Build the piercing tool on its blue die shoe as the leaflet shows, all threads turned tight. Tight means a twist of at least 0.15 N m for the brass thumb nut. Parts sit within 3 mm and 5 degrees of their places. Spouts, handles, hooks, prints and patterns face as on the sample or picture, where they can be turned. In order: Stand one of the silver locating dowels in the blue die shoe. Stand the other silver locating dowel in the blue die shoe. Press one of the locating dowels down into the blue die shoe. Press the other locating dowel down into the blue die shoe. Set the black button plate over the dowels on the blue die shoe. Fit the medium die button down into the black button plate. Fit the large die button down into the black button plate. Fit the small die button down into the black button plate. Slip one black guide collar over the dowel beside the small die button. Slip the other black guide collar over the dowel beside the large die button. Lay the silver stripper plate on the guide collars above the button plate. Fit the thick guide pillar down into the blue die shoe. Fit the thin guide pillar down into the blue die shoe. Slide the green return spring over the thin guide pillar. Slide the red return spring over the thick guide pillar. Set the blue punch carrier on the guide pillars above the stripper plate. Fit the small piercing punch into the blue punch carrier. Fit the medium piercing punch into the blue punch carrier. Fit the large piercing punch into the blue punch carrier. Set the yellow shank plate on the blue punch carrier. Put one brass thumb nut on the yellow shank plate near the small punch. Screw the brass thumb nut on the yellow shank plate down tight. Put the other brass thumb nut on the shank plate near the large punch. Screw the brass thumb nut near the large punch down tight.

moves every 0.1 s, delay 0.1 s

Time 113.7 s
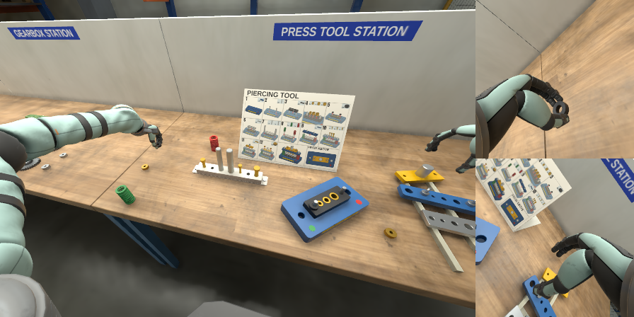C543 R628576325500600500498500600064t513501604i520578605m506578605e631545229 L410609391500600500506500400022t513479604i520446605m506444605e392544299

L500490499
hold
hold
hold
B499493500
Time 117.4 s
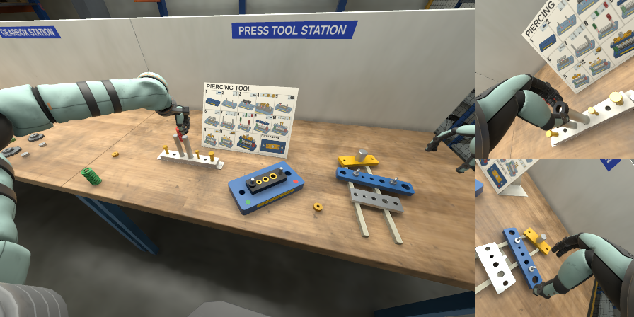C543 R628576325500600500498500600064t513501604i520578605m506578605e631545229 L451585378500600500495500400022t513479604i520445605m505444605e397532300

L548500484500504500500
L548501484500504499500
L548502483500504499500
L548503483500504500500
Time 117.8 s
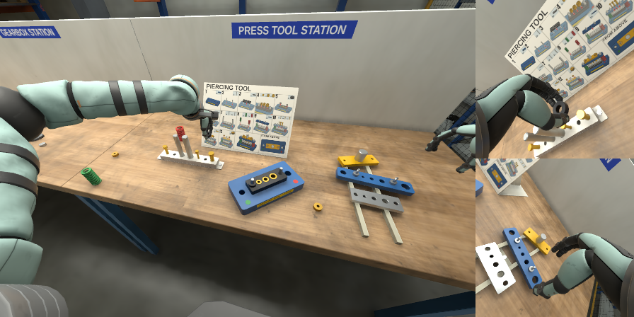C543 R628576325500600500498500600064t513501604i520578605m506578605e631545229 L473586372500600501489501401022t513479604i520445605m505444605e406531306

L548504484500504500500
L548506484500504500500e534500514
L547507484500504499500e536500512
L547507484500504499500
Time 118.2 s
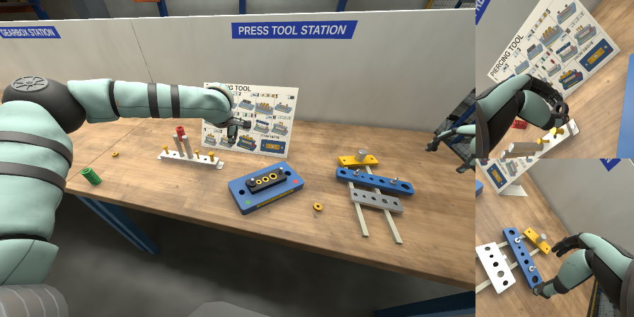C543 R628576325500600500498500600064t513501604i520578605m506578605e631545229 L495589365499600501483500402022t513479604i520445605m505444605e420531313

L547510483500504500500
L546511484500504500500
L546512485500504499500
L545514485500504499500
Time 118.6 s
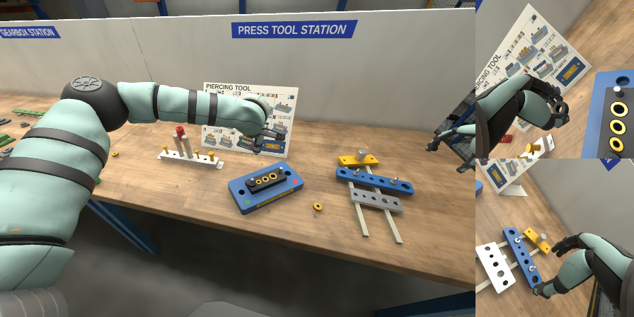C543 R628576325500600500498500600064t513501604i520578605m506578605e631545229 L516594358499600500477500403022t513479604i520445605m505444605e437533317

L539517486500504499500
L533518488500503499500
L521516491
L511513495
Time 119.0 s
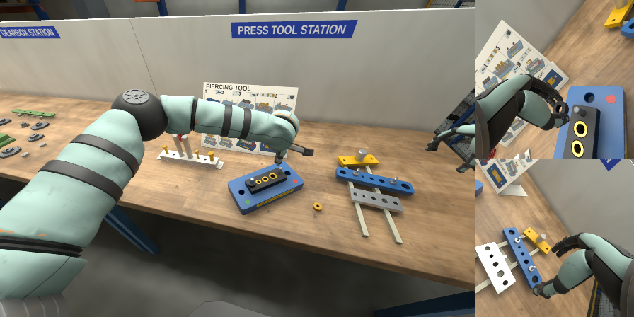C543 R627576325499600500498500600064t513501604i520578605m506578605e630544229 L534603352500600500472500404022t513479604i520445605m505444605e455540317

L503507498
L499501499500501500500t500489497m500505498
hold
hold
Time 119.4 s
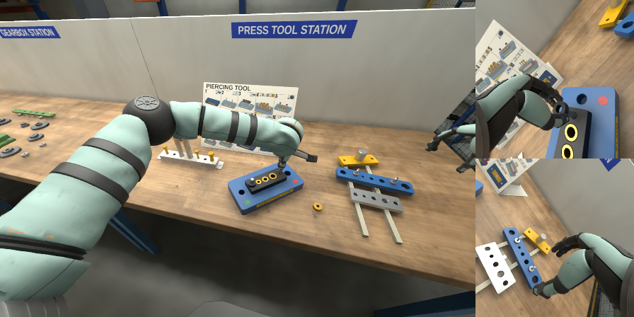C543 R627576325499600500498500600064t513501604i520578605m506578605e631544229 L535605352500600500471500404022t513479604i520445605m505444605e456541317

hold
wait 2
L498499499
hold
L498498499
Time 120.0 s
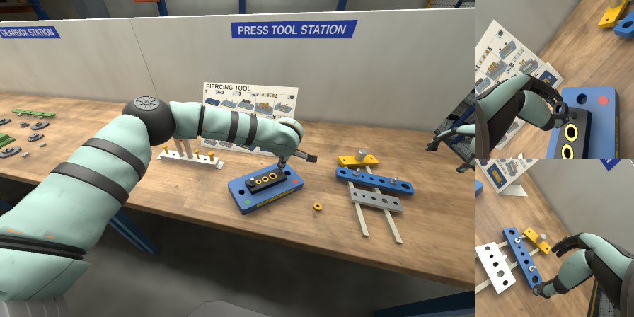C543 R627576325499600500498500600064t513501604i520578605m506578605e631544229 L535605352500600500471500404022t512479604i520445605m505444605e456541317

hold
hold
L499502498501500499500
L500505497
L499506497501500500500
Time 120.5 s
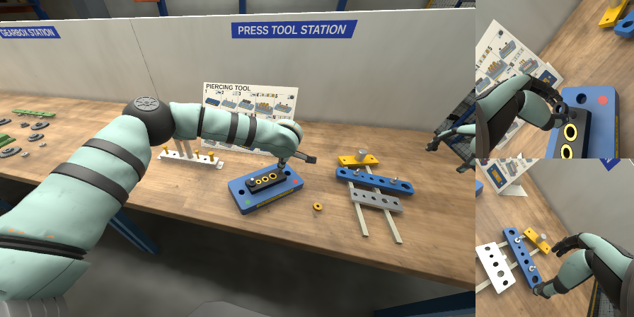C543 R627576325499600500498500600064t513501604i520578605m506578605e631544229 L535606352500600500471501404022t512479604i520445605m505444605e456542318

L499506498
L499509499
L498512500e504507500
L498512499
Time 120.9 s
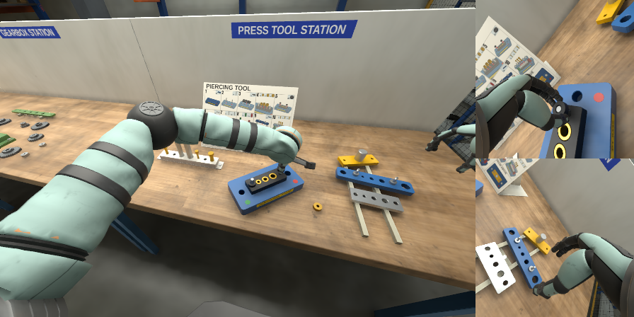C543 R627576325499600500498500600064t513501604i520578605m506578605e631545229 L535611351500600501471501404022t512479604i520445605m505444605e457544318

L499509499t501491498i499505499m500503499
L499504499t500497500i500502500m500501500
L498499499t500501500i500499500m500499500
Lt500501500i500499500m500499500
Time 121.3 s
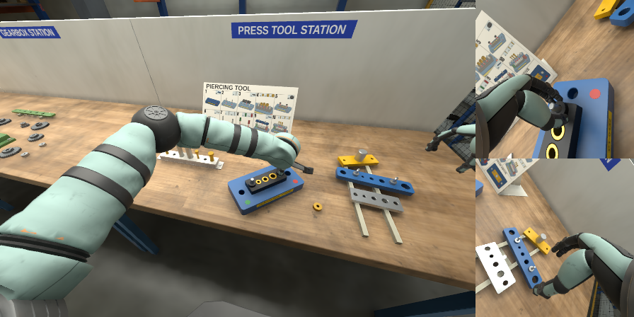C543 R627576325499600500498500600064t513501604i520578605m506578605e631545229 L535614351500600501471501404023t512480604i521445606m505443605e457546318

Lt500502500i500498500m500498500
L499498499t500502500i500498500m500498500
Lt500505500i500493500m500495500
Lm500495500
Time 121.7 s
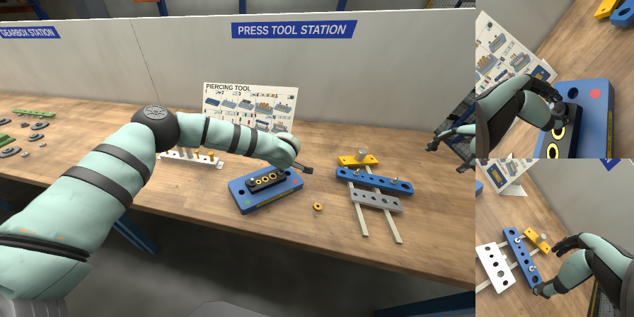C543 R627576325499600500498500600064t513501604i520578605m506578605e631545229 L535614351500600501471501404029t512482604i521442606m505440605e457546318

Lt501503500
hold
R497498499500501500500t500499500i500501500 L499495499i499499500
R492496500500504500500 L498486499
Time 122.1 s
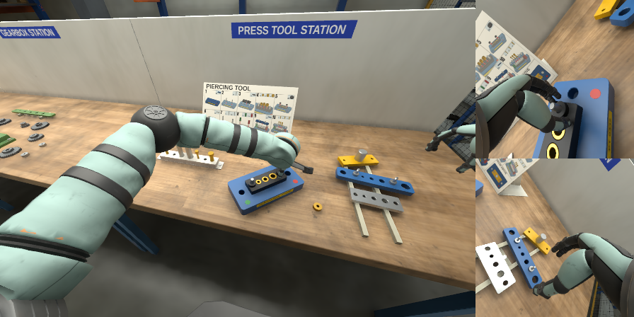C543 R627576325499600500499500600064t513501604i520578605m506578605e631544229 L535614351500600501471501404036t513485604i520437606m505437605e457546318

R487500501500507500500 L496476500
R480514502500511499500 L489467501
R475529503500513499500 L480462502500501500500
R475538504500513500500 L470463503500502500500
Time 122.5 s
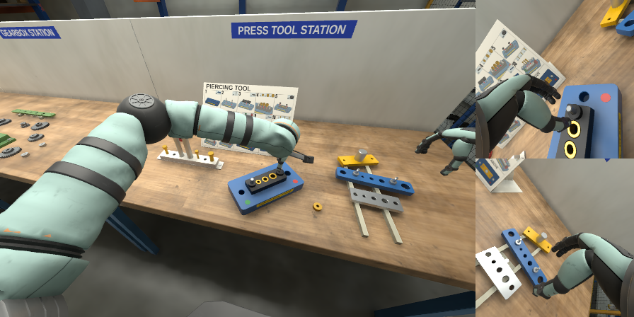C543 R621581326500600500512500599065t513500604i520579605m506578605e630545230 L532603352500600501471501404036t513485604i520436606m505437605e454540318

R478543503501512500500 L462466504500503500500
R482546502501510500500 L458472505499503500500
R486546501500507500500 L455476506499503500500e458487493
R491543500500505500500 L453480506500503501500
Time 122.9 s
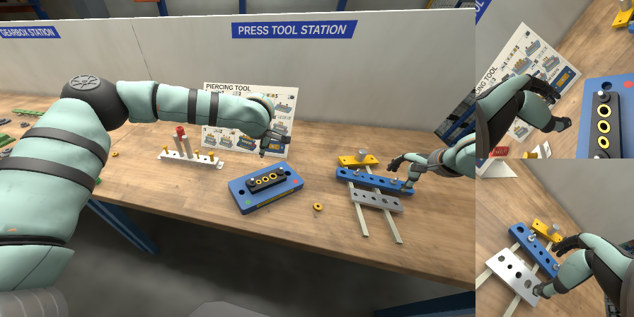C543 R613601327500600500529500596065t513500604i520579605m506578605e630552233 L516589354501600501467501406036t513485604i520436606m505437605e438532317

R494536500 L452483506500503501500
R497527499500501500500 L451485506499503500500
R498517499 L451486506499503500500
L450488506499503500500
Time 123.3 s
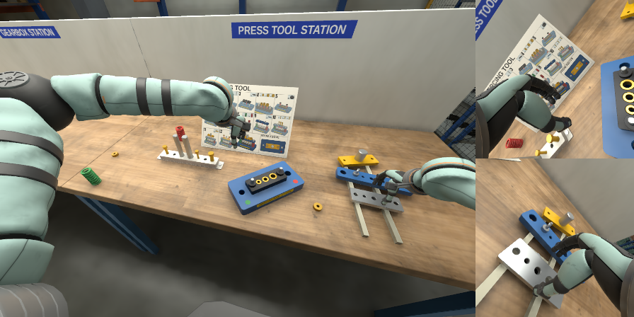C543 R611617328500600500532500595065t513500604i520579605m506578605e629560236 L495582357501600501462501407036t513485604i520436606m505437605e417529311

R499500499 L450490506500503501500
L451491506500503501500
L451492506499504500500
L451492506499504500500
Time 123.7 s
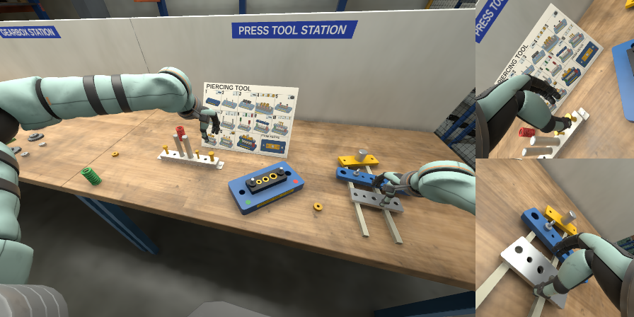C543 R611618328500600500532500595065t513500604i520579605m506578605e630561236 L473578360500600501457501410036t513485604i520436606m505437605e400529302

L452494506500503501500
L456495505500502500500
L462495504500502500500
L472497503500502501500
